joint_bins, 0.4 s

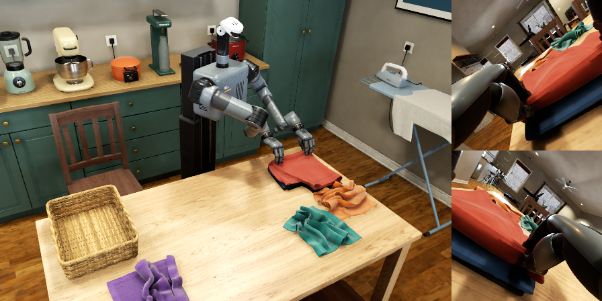R joints 83 2 -119 105 40 -114 160, 406 67 821, 42 -19 -89, 80 -37 47, 2, tips 16 32 124, 24 49 125, 6 50 126, -13 48 122. L joints -20 54 -24 119 -2 -12 41, 478 235 821, 43 -18 -89, -80 38 -46, 2, tips 15 -32 124, 24 -50 125, 6 -50 126, -13 -49 122. Torso joints 656. Base. Camera 1161 -1469 1915, -50 69 -53, 80 60 3

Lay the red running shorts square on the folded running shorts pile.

125 127 127 125 127 133 128 1 128 128 128 128 128 128 128 128 128 128 128 128 128 128 126 125 128 129 127 0 128 128 128 128 128 128 128 128 128 128 128 128 128 128 128 128
